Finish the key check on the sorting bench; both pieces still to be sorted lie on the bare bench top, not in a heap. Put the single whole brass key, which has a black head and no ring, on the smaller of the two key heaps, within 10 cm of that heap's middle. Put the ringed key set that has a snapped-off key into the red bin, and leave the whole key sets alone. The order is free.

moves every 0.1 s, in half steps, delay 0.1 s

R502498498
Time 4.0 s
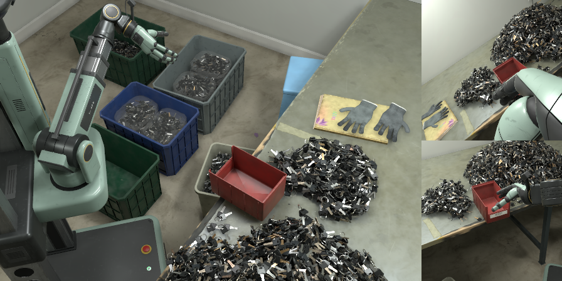C549 R447786613578553534531514406096t515488623i521606624m504606625r487607622e390768599

Rm500498500
Ri498500500m500481499r500489501
Ri496500500m500456485r500458494
Ri495500500m502445462r502437467
Rm502460457r503450448
Ri498500500m502483470r502479458
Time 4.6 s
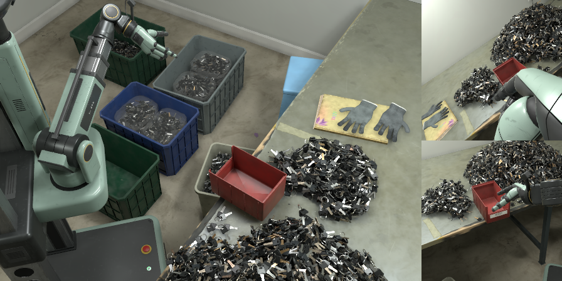C549 R447785613578553534531514406076t515488623i517605624m505552599r488549602e390768599

Rr501497480
Rm500499494r500499493
Ri499500500m500500495r500500495
R511506490497494505500t500503501i500496501
R523516476492486511500t500507501i500493501
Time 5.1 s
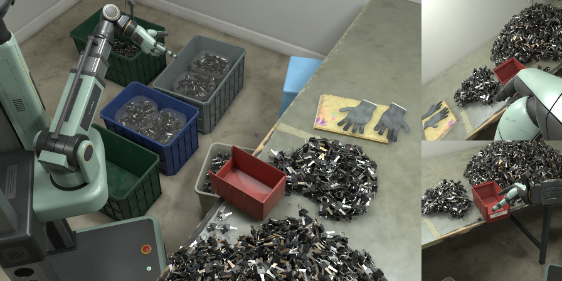C549 R447786613578553534531514406072t515488623i515605624m506543575r490540567e390768599

R536526462486478516500t500510501i500491501
R547534450481472521500t500511500i500490500
R554538443477468524500t500509499i500490496
R557542438474466524500t500509494i500490491
R560546434472464525500t500510488i500491487
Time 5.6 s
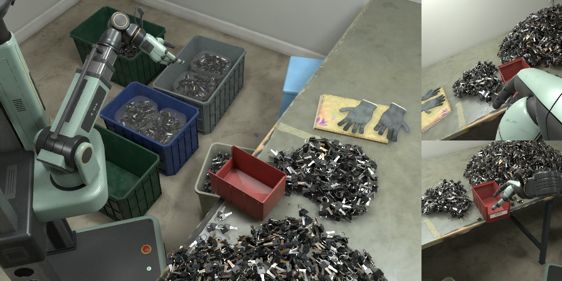C549 R454792605564566539545509411048t515503624i515588623m506544574r490540566e397769590

R562548431471464523500t501511484i501491486
R566550429469464521500t501510488i501491491
R567554427466466518500t500509493i501491496
R571558424464466516500t500503498i501496500
R575562421464466514500t500504499i500496500
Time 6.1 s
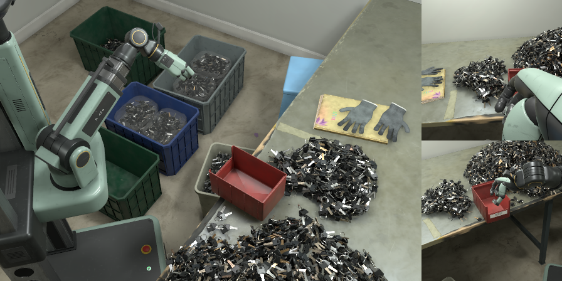C549 R466803592544582537565499424024t516519607i517573607m506544574r490540566e409773575

R580566416464466514500t500503500i500498500
R583570412461468512500
R585574408461470510500t500499500i500498500
R586576407461470508500t501504499i501494498m500500498r500500498
R586576405461472508500t501500500i500499500m501500500r500500499
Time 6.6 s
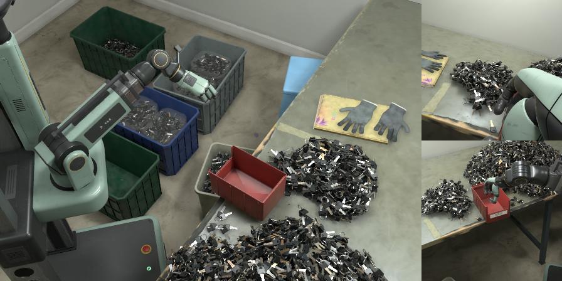C549 R482817575529593522581488443020t516521606i517570608m506543574r490540566e423781563

R588576405459472511500t501501500i500502500m500500501
R588578405459474511500m500500501r500500501
R588578407457474511500
R583576412459476511500
R578572419459478511500
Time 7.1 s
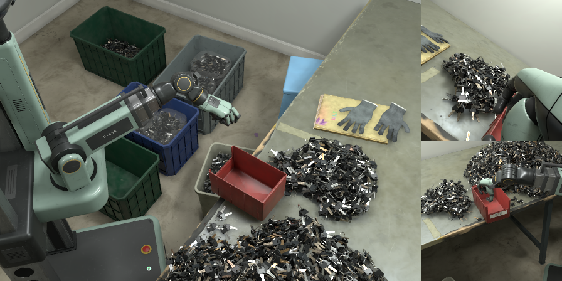C549 R499833556520598500591481464019t517523606i517570607m506543574r490540566e438792552

R568564428463482510500
R559554438469484507500
R541538455477488506500
R524522474
hold
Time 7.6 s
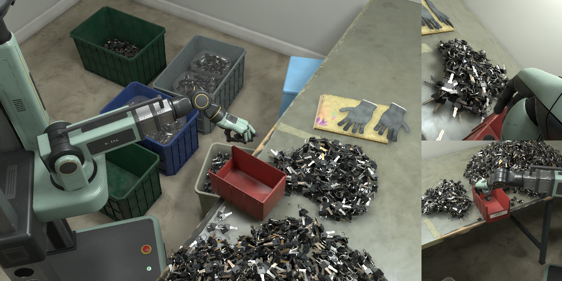C549 R510844542516597481596480479019t517523606i517570607m506543574r490540566e451801546

hold
hold
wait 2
R498502523498508500500t499498500i499503500
R497508545496518503500t499494500i499506500
R504522564494526503500t498491503i498509503
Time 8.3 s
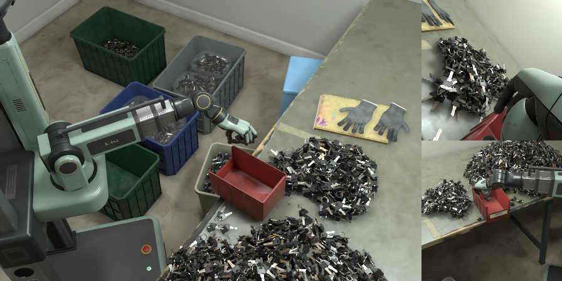C549 R511845543515597479596480479021t517522606i517572607m506543574r490540566e452802546

R515538567492534503500t498490508i498510508
R525552555490538504500t499489512i499510512
R529560540490542504500t500490513i500510514
R528560524491544506500t503490510i501510509
R527558514491546507500t502490505i500508504
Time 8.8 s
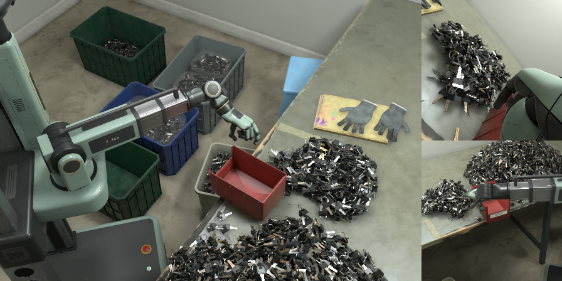C549 R514854554507595471588481457046t515505621i515590623m506543574r490540566e461808564

R524550508491546507500t500490502i500509501
R521544505491548507500t499490500i500510499
R519536505493546507500t499491499i500508499
R517534505493546509500t499494499
R517530505494546511500t499497499
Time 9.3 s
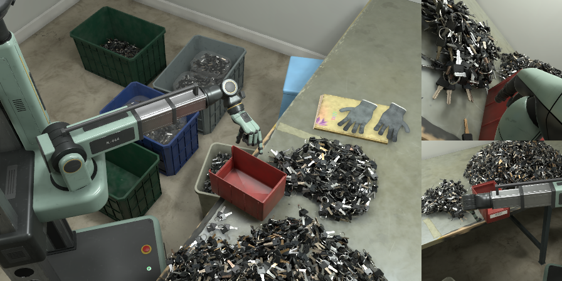C549 R517863555492594466571481432070t516490624i515605624m506543574r490540566e476817576

R517528505494546511500
R515528504494546511500
R512526502496544511500
R510524500497540509500
R508522501497534509500
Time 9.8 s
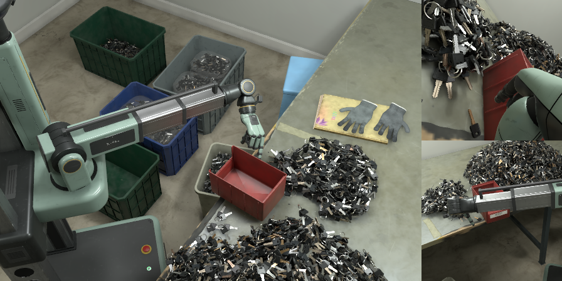C549 R519869556475591467548482414071t515488623i515603624m506543574r490540566e492823583

R506520501497528507500
R504520501499520506500
R502516500
R502510498500506502500
hold
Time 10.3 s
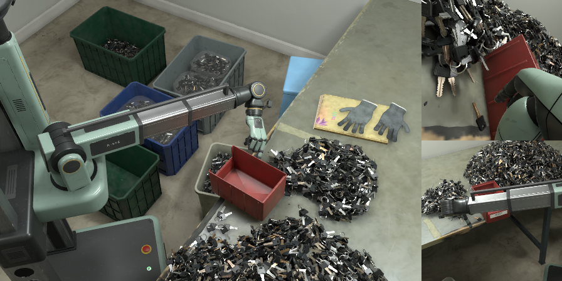C549 R520873557466590471535483408071t515488623i515603624m506543574r490540566e502827584

hold
R500498500
R500498500
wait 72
R494514489
R489532482
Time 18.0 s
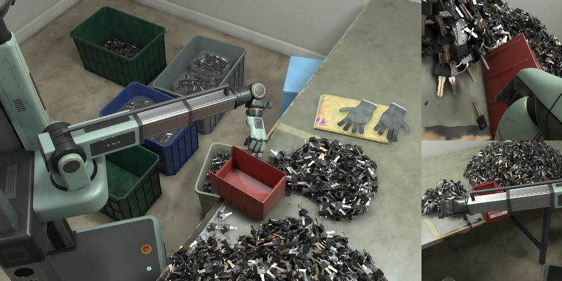C549 R520873557466590471534483407071t515488623i515603624m506543574r490540566e502828584

R486548478
R487554482
R492548489
R497536494
R500520498
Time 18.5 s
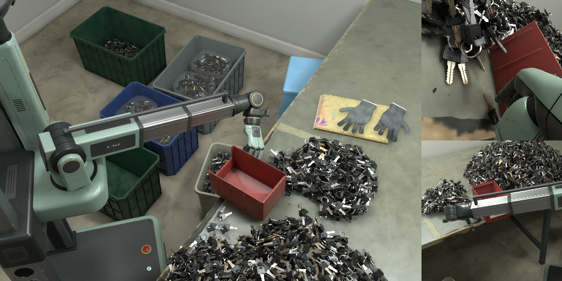C549 R518882554466590471534483408071t515488623i515603624m506543574r490540566e500835582

R500510498
hold
Ri501502499
Ri501503499
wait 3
Ri501503499
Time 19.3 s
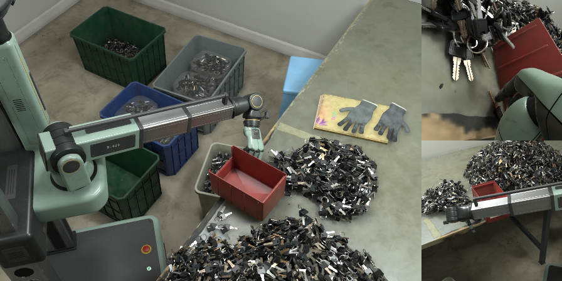C549 R517884554466590471534483408072t515488623i515605624m506543574r490540566e500837582

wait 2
R501498504502496498500i500501499
R502498510503492495500
R501496516507488493500
R501496520509486491500
R501498522509484491500
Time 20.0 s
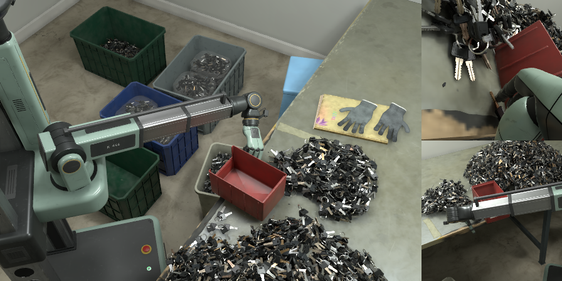C549 R518884555470591471537484409071t515488623i515604624m506543574r490540566e498837582

R501498522509484491500
R502498524509484491500
R500498524509486491500i500504499
R498498525507486493500
R496498523507488493500
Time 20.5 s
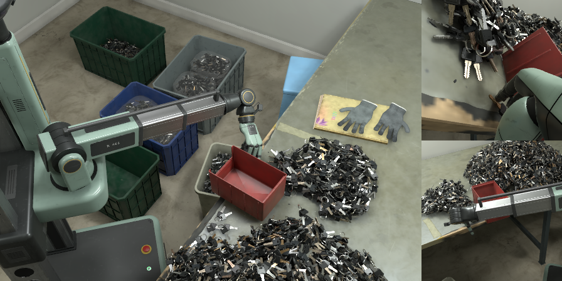C549 R518884560479594474546486412072t515488623i515607623m506543574r490540566e492834584

R495496517i501500500
Ri500498501
R498498502
hold
hold
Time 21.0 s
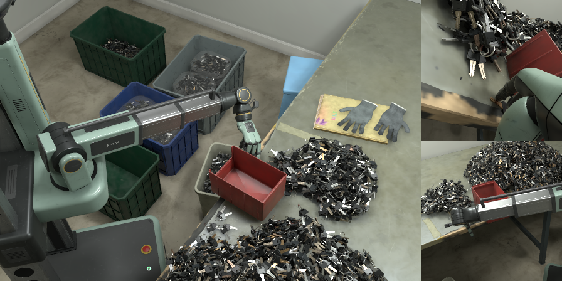C549 R517884563482595475549487414072t515488623i515607623m506543574r490540566e489833585

hold
hold
R502498498i500499500
hold
hold
hold
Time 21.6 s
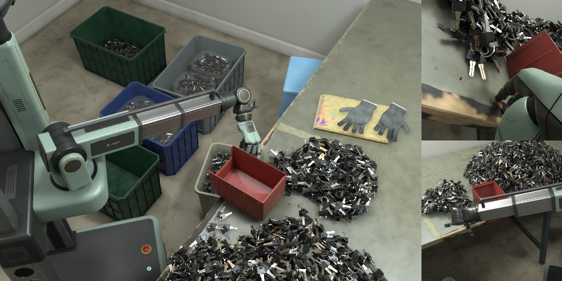C549 R518884563482595475549487414072t515488623i515606623m506543574r490540566e489833585

hold
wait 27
R502492498502494500500t500508501i500490502
R501482496502490502500t500512501i500486502
R499474492503482504500t500513501i500485499
R498470488503476506500t500510498i500488492
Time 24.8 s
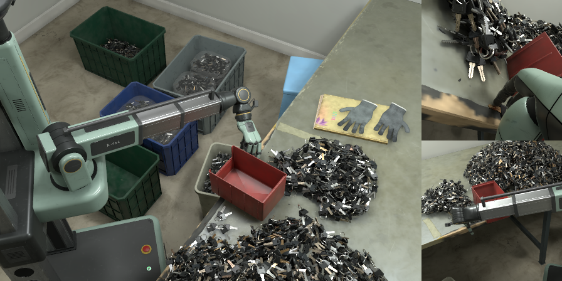C549 R518882562483595475552488415056t515498624i515594625m506543574r490540566e488832584

R495472483503470506500t500510492i500490487
R495474479503466508500t500511485i501491485
R494478475503464508500t500510485i501491490
R494482473503464508500t501508490
R495488470503464508500
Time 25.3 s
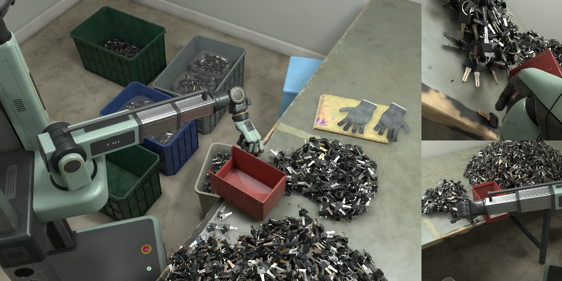C549 R517877559483595474569492428030t516515609i516576608m506543574r490540566e483827578

R497492470503464508500t500503498i500497500
R499498470504464510500t500504499
R502502471501466508500t500505499i501496499m500500499r500500499
R506504475501470508500t500500501i500499500m500501500r501500500
R509506480501476506500t500500501m500500501r501500500
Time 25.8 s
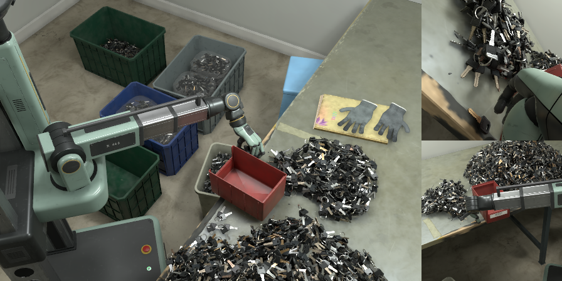C549 R516876553484595471585498447021t516522606i517571607m506544574r490540566e477824569

R508504487501484504500t501504499i501494499m500500499r500500499
Rt500501500i500500501m500499500r499500500
Ri500502501
Rm500500501r500500501
hold
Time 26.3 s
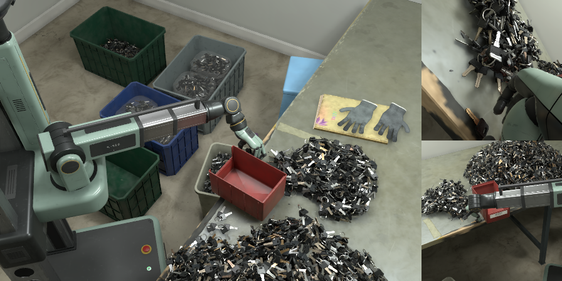C549 R518877551485594470589500455020t516522607i517571608m506543574r490540566e477824565

hold
R504514487502498500500
R504528477502496500500
R506540475
R503544481
R502542489
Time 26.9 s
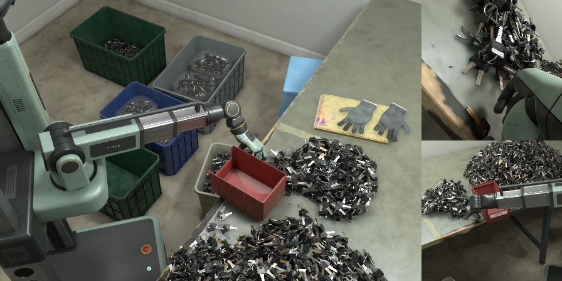C549 R518880548485594471590500456021t516522607i517572608m506543575r490540566e477827562

R501534494
hold
hold
R500512500
Rt501500500
hold
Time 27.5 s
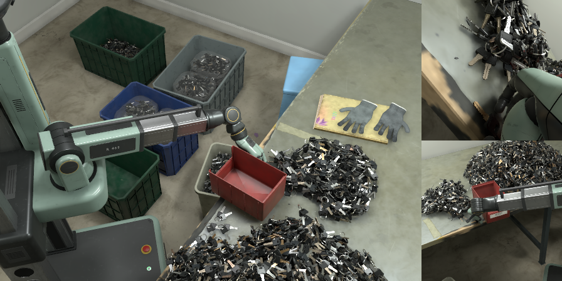C549 R518885547486595471590500456021t516522606i517572606m506543575r490540566e477831561

Rt501500501
R502510500t501503501i500498502
R502508500t501504501i500496502
hold
R500508500t501503500i500496501
Ri500496501
Rt501502500i500496501
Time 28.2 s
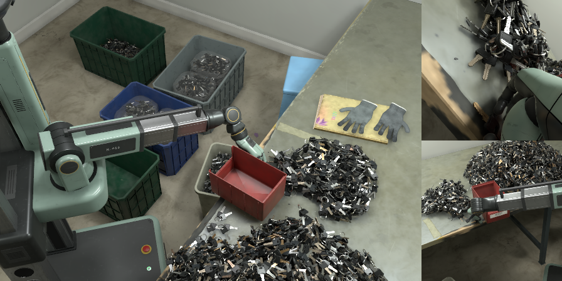C549 R519885547486595471590500456015t516526606i517568606m506543575r490540566e477831561

R500506500t501502500
R500502500t501503501i500497502
R498494500t501503501i500497502
R498486502t501503500i500496501
R495472507t500503500i500498501
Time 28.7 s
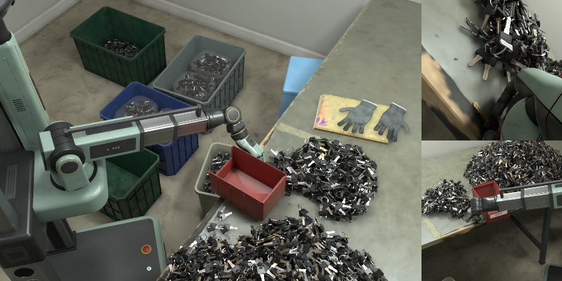C549 R518885547486595471590500456010t517529607i518564608m506543575r490540566e477831561

R492456513t500501499i500498499m500500499r500500499
R491440518501500496500t500503498i501496497m500500497r500500497
R493426517501500492500t501504498i501495498m500500497
R501414516501500484500t501504498i501495498m500500497r500500497
R514402510502498473500t500500502i500500502m500500502r500500502
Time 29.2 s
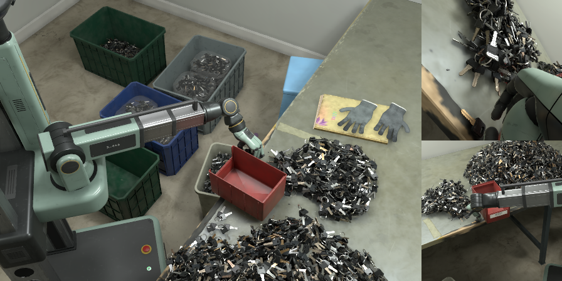C549 R517875550488595471590498457003t518533605i519559606m506543572r490540563e475824563

R533396501505498465500t500502502i500498502m500500503r500500503
R557396489510498458500i500497502
R560416484510498464500t499504500i500495500
R544450487t500504500i501495500
Rt500503500i501495500
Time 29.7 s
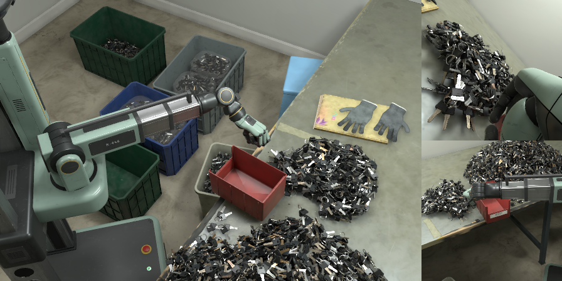C549 R526856550510596476588480457000t517537606i519555608m506543574r490540566e472812561

Rt500502500
R502498500500500498500t500503500
Rt500504499
Rt500501499i500498499
Rt500502498i500497498m500500499r500500499
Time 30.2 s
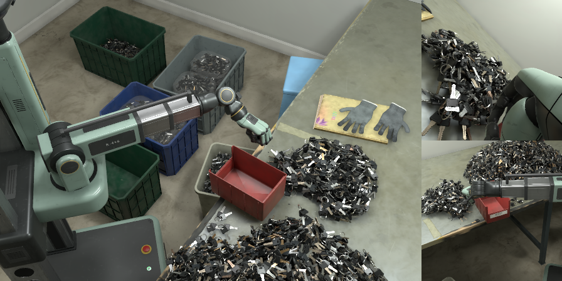C549 R528854550514596477587477457000t517540607i519552609m506543574r490540566e472810560

R486510504499502508500t500498499i500501498
R469526509497502517500t500491502i499510500
R457550513494504527500t500486500i498518500m500500501r500500501
R452572514495504535500t500486500i498517500
R459584509495504535500
R470588503497504531500
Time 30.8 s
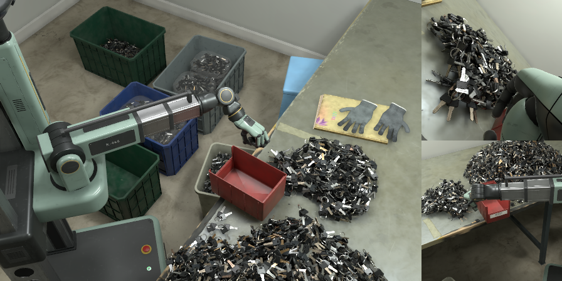C549 R522861551502597474589486456014t517527607i518567608m506543574r490540566e472813562

R484580499500502522500
R493568495500502514500
R499548496
R502526498501500504500
hold
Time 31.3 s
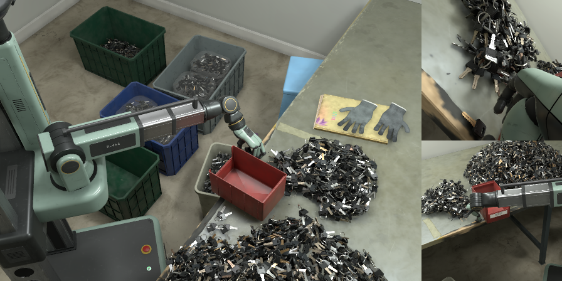C549 R517876551487595473589499455019t517523606i517571607m506543574r490540566e475823564

hold
hold
R504510485
R506522475
R506536473
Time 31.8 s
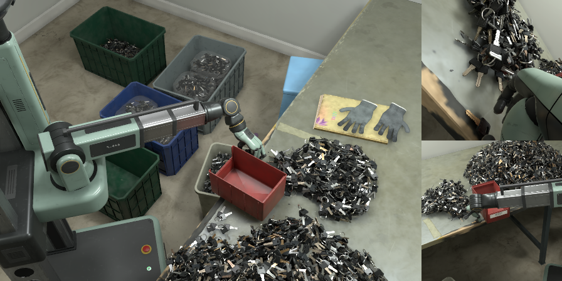C549 R517878550486595473589500455019t517523606i517571607m506543574r490540566e476825563

R505540479
R502538488
R501530494
R500520498
hold
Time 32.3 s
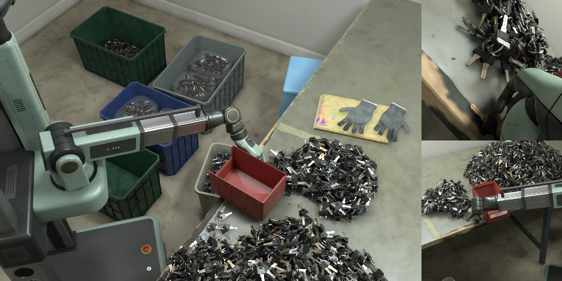C549 R518885547486595473589500455019t517523606i517571607m506543574r490540566e476831560

hold
Ri500500502
Rt499499501
hold
Rt500503500i500498501
Rt501505500i500496501
hold
Ri501496501
Ri500496501
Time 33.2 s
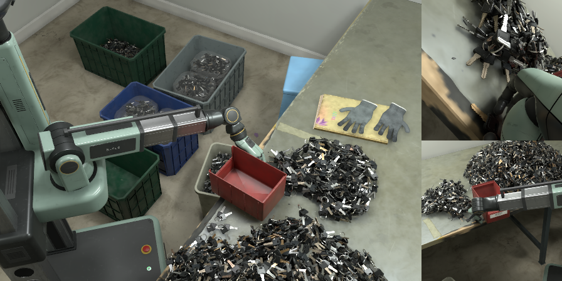C549 R518885547487595473589499455014t517527606i517568606m506543574r490540566e476831560

hold
Rt501502501i500497502
Rt500503501i500497502
Ri500496501
Rt501499500i500500501
Rt501502499i500498500m500500499r500500499
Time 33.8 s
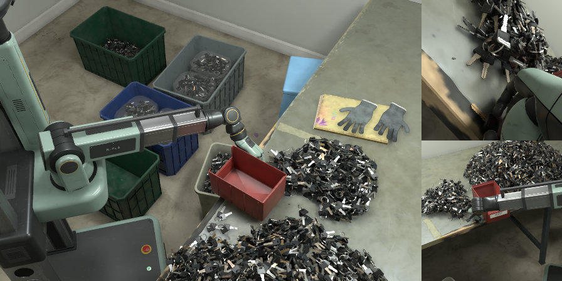C549 R518885547487595473589500455010t517529606i518564607m506543574r490540566e476831560

Rt501505498i501495498m500500497r500500497
Rt501507498i501494498
Rm500500497r500500497
Rt501507498i501493498m500500497r500500497
Rm500500497r500500497
hold
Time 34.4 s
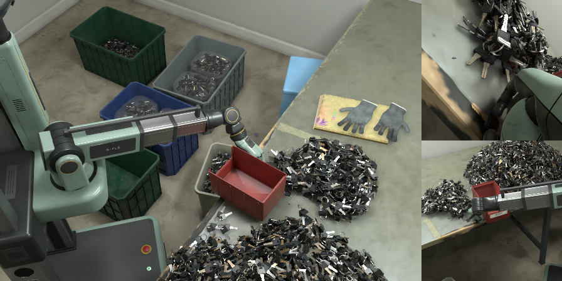C549 R518885547487595473589500455009t517530606i518564607m507543569r490540561e476831560

Rm500500497r500501497
hold
Rm500500497r500501497
hold
R502504502m500501498r500501498
R505502505502500500500
R508502511508504497500
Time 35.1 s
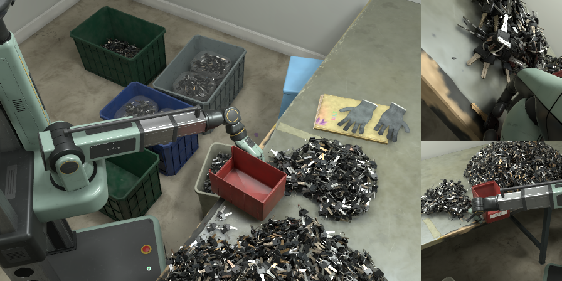C549 R518885547487595473589500455009t517530606i518564607m507544565r490542557e476831560

R508504515513506494500m500501499r500501500
R511504518519510491500
R511506518522512488500
R511506520524512486500
R511508517524512486500
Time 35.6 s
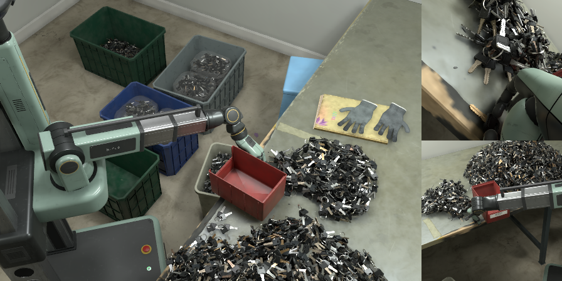C549 R520885550490598482587500451010t517530606i518564607m507545563r490543556e476830560

R508508513
hold
R503506504504502497500
hold
hold
